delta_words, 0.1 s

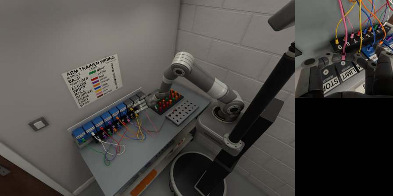R -61 904 861, -64 76 7, -65 -50 -57, 6, tips 0 -17 156, 30 94 176, 0 12 160, -30 94 177. Base. Camera 1084, -1 67 74, 100 2 0

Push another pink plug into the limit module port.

R left 15 up 9 away 13 tipnear 1 ccw 2 tipleft 1 close 6t500516491i500500500m500472480r500500500 B500500500
